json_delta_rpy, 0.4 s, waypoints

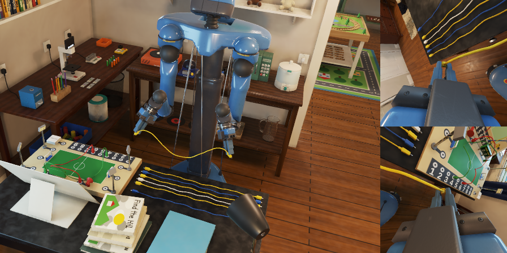R 448 -255 177, 47 -38 -80, 52 -61 60, 12. L 447 257 177, 47 37 -80, -52 -61 -60, 12. Base. Camera 1975 395 1306, -81 -19 -55, -28 96 8

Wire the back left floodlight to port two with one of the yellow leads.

{"right": {"position": {"x": 0.3, "y": -1.6, "z": -0.8}, "rotation": {"roll": 0.1, "pitch": 0.0, "yaw": 0.0}, "grip": 0.00}, "left": {"position": {"x": 0.0, "y": -1.5, "z": 0.5}, "rotation": {"roll": 0.1, "pitch": 0.0, "yaw": 0.0}, "grip": 0.00}, "base": {"forward": 13.7, "left": -115.8, "turn_left": -0.3}}
